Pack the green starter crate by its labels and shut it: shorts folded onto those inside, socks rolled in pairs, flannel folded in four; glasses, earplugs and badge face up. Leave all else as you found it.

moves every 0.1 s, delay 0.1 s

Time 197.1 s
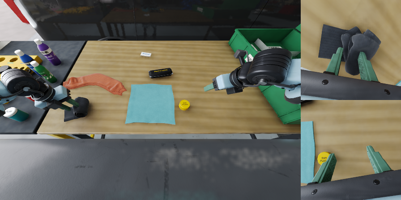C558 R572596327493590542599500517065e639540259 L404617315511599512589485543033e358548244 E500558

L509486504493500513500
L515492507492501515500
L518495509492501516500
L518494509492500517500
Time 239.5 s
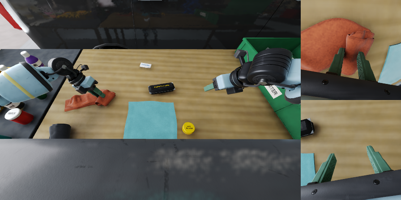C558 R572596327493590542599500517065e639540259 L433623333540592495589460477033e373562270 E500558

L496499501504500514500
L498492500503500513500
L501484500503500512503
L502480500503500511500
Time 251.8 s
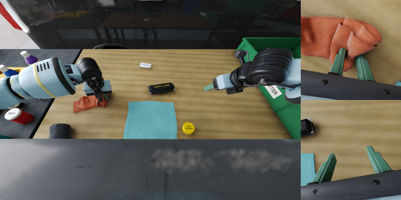C558 R572596327493590542599500517065e639540259 L436625330489599503596510525024e383559282 E500558

hold
L499505499499500500496
hold
L500504499500500500496
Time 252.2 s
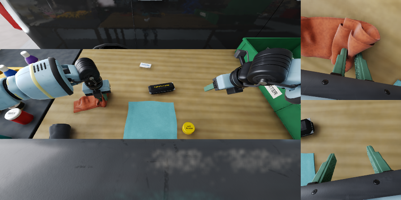C558 R572596327493590542599500517065e639540259 L435625330490599503596508525018e382559281 E500558

hold
L499505499499500500496
hold
L499505499499500500496
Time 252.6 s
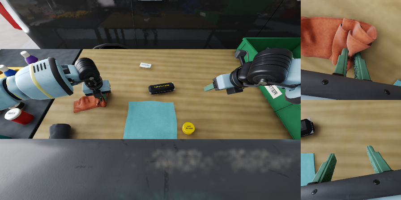C558 R572596327493590542599500517065e639540259 L435625330490599503596508525014e382559281 E500558

hold
L500505499500500500497
hold
L499505499499500500497
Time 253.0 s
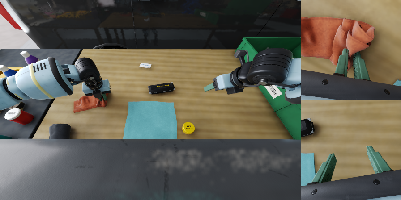C558 R572596327493590542599500517065e639540259 L436625330490599504596508525012e382559281 E500558

hold
L500504499499499500497
L504501500500499499500
L508497501500500497500
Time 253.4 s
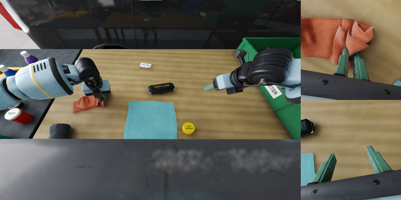C558 R572596327493590542599500517065e639540259 L435625330490599503596509525011e382559281 E500558

L512497503501501496500
L514498504501500496497
L515500504501500496500
L515500505501500496500
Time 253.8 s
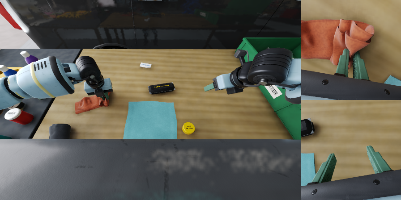C558 R572596327493590542599500517065e639540259 L440624331495600504597504526010e383559282 E500558

L515500505501500496500
L514499504501500496500e505499504
L508496502502500493500
L499491501503500489500
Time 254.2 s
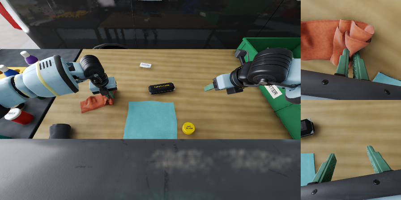C558 R573596327493590542599500517065e639540259 L446624333501600506597498525010e386560284 E500558

L494490499503500486500
L493488499504499486500
L491490498503499486500
L489492498503500486500
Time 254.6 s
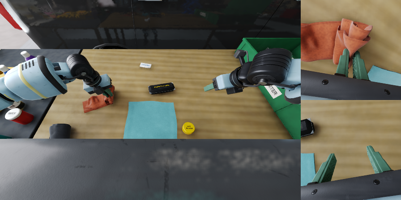C558 R573596327493590542599500517065e639540259 L445619333519598511594479526010e378559277 E500558

L488494498504500486500
L488494498504499486500
L488494497504499486500
L488493497504499486500
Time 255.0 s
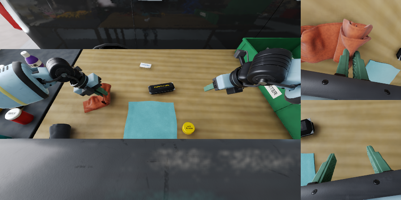C558 R572596327493590542599500517065e639540259 L440616332539591516588458524010e369559266 E500558

L487497498503499488500
L486503498502499490500
L486506498502499492500
L486507498502499493500
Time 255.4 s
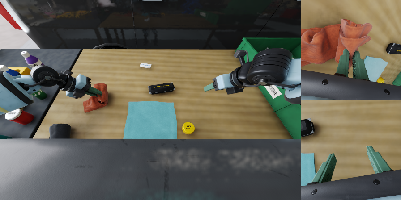C558 R572596327493590542599500517065e639540259 L434615331554581521578442523010e364558256 E500558

L487506497502499492500
L486506497503499492500
L489508498502499493500
L492509498501499494500
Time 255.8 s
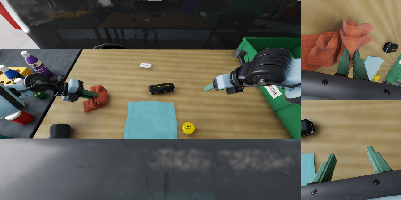C558 R572596327493590542599500517065e639540259 L428618330562574525571433522010e361558250 E500558

L494510499502500494500
L494510499502500495500
L496507499501500497500
hold
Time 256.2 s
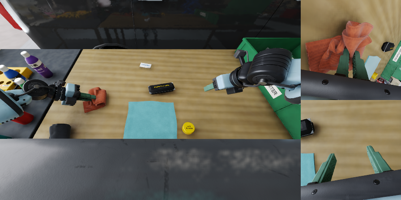C558 R572596327493590542599500517065e639540259 L425622329568568527565427520009e361560247 E500558

hold
hold
hold
L500500499498500506500
L499499499496500513506
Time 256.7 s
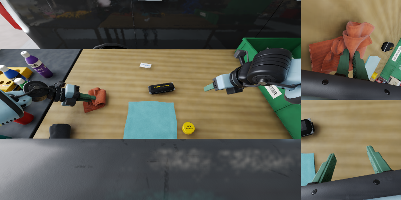C558 R572596327493590542599500517065e639540259 L424622329569567527564426520009e361560247 E500558

L498498500495500515500
L497499499495500515506
L496501499495500516500
L496501499495500515506e504495513
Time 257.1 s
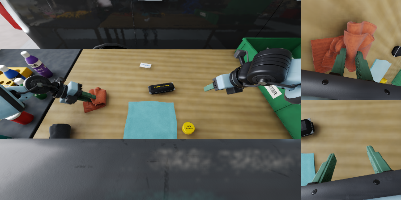C558 R572596327493590542599500517065e639540259 L423622329554581522578442525021e361557250 E500558

L496502499496500515500
L496502499496500515506
L496502499495500515500
L495499499495500514500
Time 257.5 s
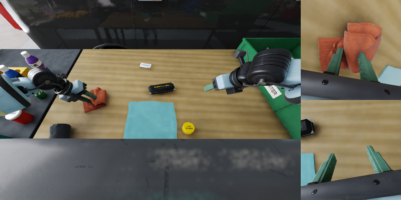C558 R572596327493590542599500517065e639540259 L422623328534593516588463528033e363556256 E500558

L498490500496500513500
L501482500497500512500
L502477501497500511500
L503478501496500512503
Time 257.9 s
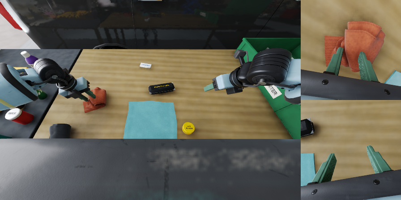C558 R572596327493590542599500517065e639540259 L421619328515598511594483530033e366556262 E500558

L509485503495500514500
L516492505494500516500
L519494506494500517500
L519494506495500518500
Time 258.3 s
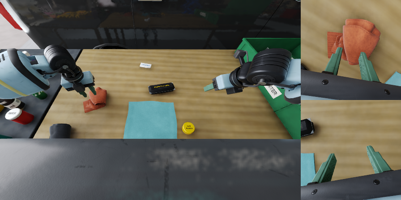C558 R572596327493590542599500517065e639540259 L425612330494600503595504531036e374555274 E500558

L519494506495500518500e536495536
L518494506495500516500e536490532
L511495504497500510500e523492519
hold
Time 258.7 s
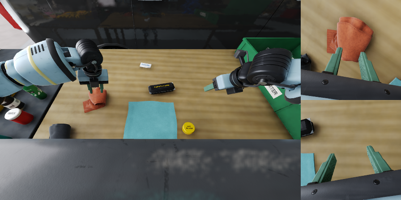C558 R572596327493590542599500517065e639540259 L433609332469595495590531529036e389552289 E500558

hold
hold
L501512499500507500506e499499500
L501523498500513500514e498499499
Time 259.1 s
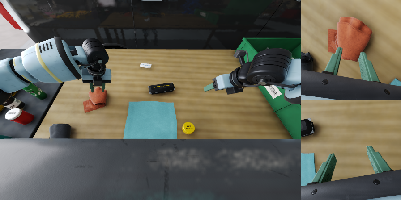C558 R573596327493590542599500517065e639540259 L434608333466594495589534529036e391552291 E500558

L500527497500515500500e498503498
L499525497500514500500
L498520498500508500500
L496513500500503500500
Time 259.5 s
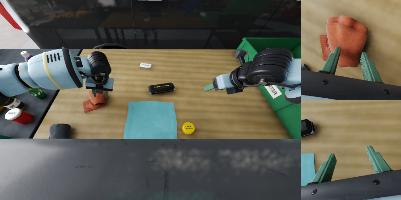C558 R572596327493590542599500517065e639540259 L434619331465594502593535510050e390553290 E500558

L495511500
L495510499500500499496
L496506500500500497500
L496503500501500494496
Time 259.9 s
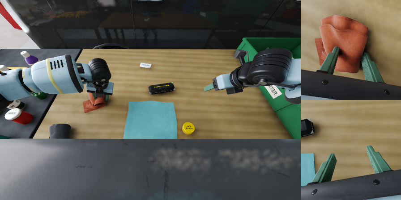C558 R572596327493590542599500517065e639540259 L432624331465594502594534508046e389555289 E500558

L496502500501500493500
L495502499500500493496
L496502499500500493500
L496503500501500493496
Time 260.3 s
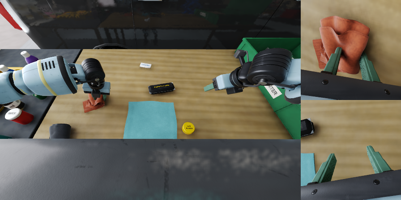C558 R572596327493590542599500517065e639540259 L430625331474597503596525508039e385555285 E500558

L495503500501500493500
L495504499500500493496
L495504499500499493500
L495505499500500493496
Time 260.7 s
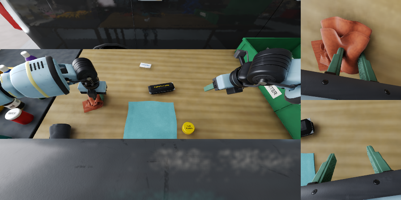C558 R572596327493590542599500517065e639540259 L429625331484599505598515508031e380555281 E500558

hold
L497505499500500498496
hold
L499506499499500500496
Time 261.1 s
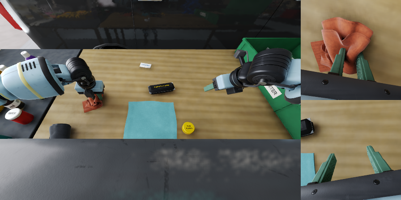C558 R572596327493590542599500517065e639540259 L427625331491599506599509508024e377555278 E500558

hold
L500506500499500500496
hold
L500506499500500499496
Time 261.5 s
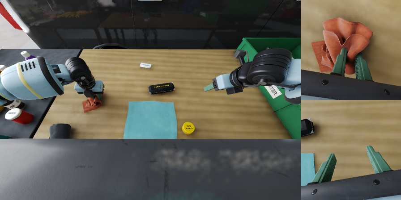C558 R572596327493590542599500517065e639540259 L427625331490599505599509508019e377555278 E500558

hold
L500506499499500500496
hold
hold
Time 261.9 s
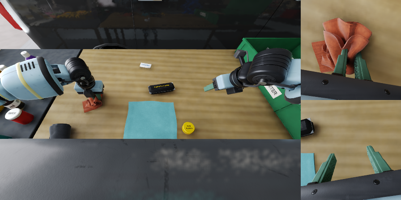C558 R572596327493590542599500517065e639540259 L427625331490599505599509508016e377555278 E500558

hold
L500506499500500499496
L504503500499500498500
L510498502499500497506
L515497504500499496500
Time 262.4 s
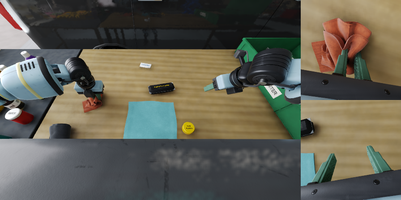C558 R572596327493590542599500517065e639540259 L428624331491599505599508508015e377555278 E500558

L518498505500498495506
L519500506500498495500
L520500506500498496506
L520500506500497496500
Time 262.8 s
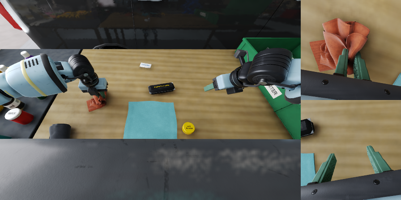C558 R572596327493590542599500517065e639540259 L435623333497600505599502510013e380556280 E500558

L519500506501497496500e509500508
L513497504501498494500
L504492500502498490500
L496490498502498487500
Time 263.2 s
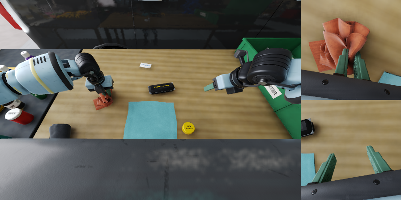C558 R572596327493590542599500517065e639540259 L442622336504600506599496514012e383556283 E500558

L493488498502498486506
L492490497502498486500
L490492495502497485500
L489493495502496485500
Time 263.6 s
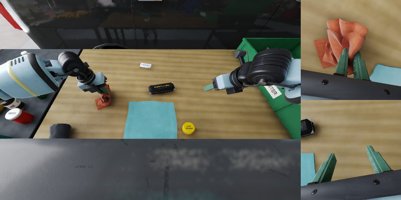C558 R572596327493590542599500517065e639540259 L440618335523597510596475516012e375556275 E500558

L488493495503496486500
L488493495503496486500
L488492495503496485500
L488496495503496487500
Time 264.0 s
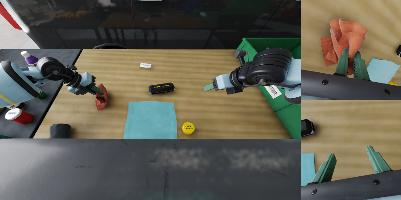C558 R572596327493590542599500517065e639540259 L435614332543589516587455520012e366555263 E500558

L487502495502496490500
L487506495502496492500
L487507495502496493500
L487508494502496493500
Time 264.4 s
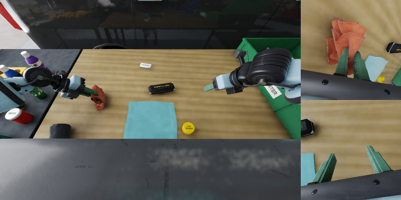C558 R572596327493590542599500517065e639540259 L429614330555580522577440523012e362555253 E500558

L487508494502496492500
L488508495502496493506
L491510496502497494500
L494511497502498494500
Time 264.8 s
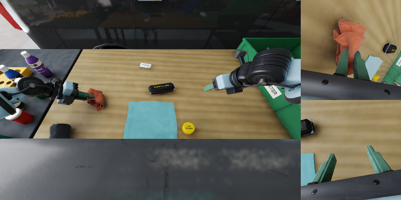C558 R572596327493590542599500517065e639540259 L423618328562573528569432525012e359554246 E500558

L495511498502498494500
L495509498502498496500
hold
hold
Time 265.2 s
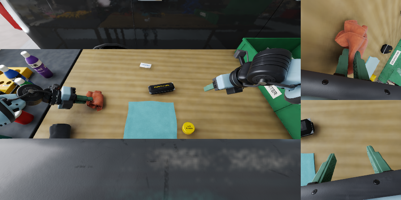C558 R572596327493590542599500517065e639540259 L421622327567567532562426525012e359555243 E500558

hold
hold
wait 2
L500500500497500506500
L499500500495500513510
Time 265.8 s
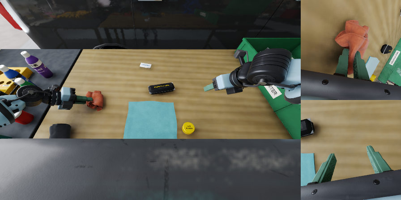C558 R572596327493590542599500517065e639540259 L421622327567567533562426525012e359555243 E500558

L498499500494500515504
L497499499494500515500
L496500499494500515505
L496501499494500515511
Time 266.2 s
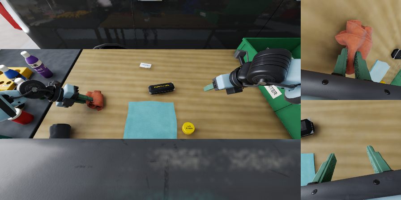C558 R572596327493590542599500517065e639540259 L420622326552581526576442530016e359554247 E500558

L495502499494500515500
L495502498494500515506e505498515
L496502498494500514500
L496499499495500514500
